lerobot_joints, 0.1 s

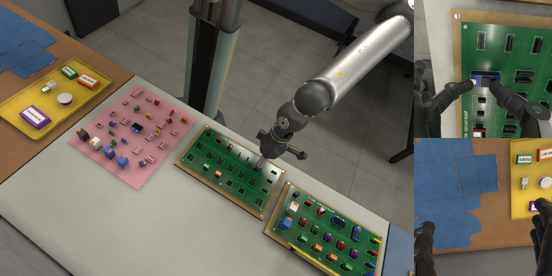R joints -34 137 23 90 -69 38 30, 536 -447 334, 0 0 -100, 0 100 0, 126, tips 0 -75 145, 23 74 147, 0 74 147, -23 74 147. L joints 101 91 -125 112 -66 -10 -69, 347 502 52, 2 0 -100, 100 5 2, 20, tips 0 17 145, 23 -79 145, 0 -21 146, -23 -79 144. Torso joints 778. Base. Camera 795 484 728, -51 -21 -84, -56 82 13
{"right_j1.pos": -33.6, "right_j2.pos": 137.0, "right_j3.pos": 22.8, "right_j4.pos": 89.7, "right_j5.pos": -68.6, "right_j6.pos": 37.6, "right_j7.pos": 30.4, "right_grip.pos": 100, "right_thumb_x.pos": 0.0, "right_thumb_y.pos": -75.3, "right_thumb_z.pos": 145.1, "right_index_x.pos": 23.0, "right_index_y.pos": 73.6, "right_index_z.pos": 146.7, "right_middle_x.pos": 0.0, "right_middle_y.pos": 73.6, "right_middle_z.pos": 146.7, "right_ring_x.pos": -23.0, "right_ring_y.pos": 73.6, "right_ring_z.pos": 146.7, "left_j1.pos": 100.5, "left_j2.pos": 91.2, "left_j3.pos": -124.9, "left_j4.pos": 111.7, "left_j5.pos": -65.7, "left_j6.pos": -9.6, "left_j7.pos": -68.6, "left_grip.pos": 16, "left_thumb_x.pos": 0.0, "left_thumb_y.pos": 17.4, "left_thumb_z.pos": 144.9, "left_index_x.pos": 23.0, "left_index_y.pos": -78.9, "left_index_z.pos": 144.8, "left_middle_x.pos": 0.0, "left_middle_y.pos": -20.5, "left_middle_z.pos": 145.8, "left_ring_x.pos": -23.0, "left_ring_y.pos": -79.5, "left_ring_z.pos": 144.2, "t1.pos": 778.3, "forward.pos": 0.0, "left.pos": 0.0, "turn_left.pos": 0.0}

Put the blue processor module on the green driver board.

{"right_j1.pos": -33.7, "right_j2.pos": 137.0, "right_j3.pos": 22.8, "right_j4.pos": 89.7, "right_j5.pos": -68.6, "right_j6.pos": 37.6, "right_j7.pos": 30.4, "right_grip.pos": 100, "right_thumb_x.pos": 0.0, "right_thumb_y.pos": -75.3, "right_thumb_z.pos": 145.1, "right_index_x.pos": 23.0, "right_index_y.pos": 73.6, "right_index_z.pos": 146.8, "right_middle_x.pos": 0.0, "right_middle_y.pos": 73.6, "right_middle_z.pos": 146.8, "right_ring_x.pos": -23.0, "right_ring_y.pos": 73.6, "right_ring_z.pos": 146.8, "left_j1.pos": 100.4, "left_j2.pos": 91.3, "left_j3.pos": -125.0, "left_j4.pos": 111.8, "left_j5.pos": -65.4, "left_j6.pos": -9.7, "left_j7.pos": -68.7, "left_grip.pos": 15, "left_thumb_x.pos": 0.0, "left_thumb_y.pos": 22.5, "left_thumb_z.pos": 144.4, "left_index_x.pos": 23.0, "left_index_y.pos": -96.3, "left_index_z.pos": 134.1, "left_middle_x.pos": 0.0, "left_middle_y.pos": -20.5, "left_middle_z.pos": 145.8, "left_ring_x.pos": -23.0, "left_ring_y.pos": -97.7, "left_ring_z.pos": 133.5, "t1.pos": 778.3, "forward.pos": 0.0, "left.pos": -0.1, "turn_left.pos": 0.0}
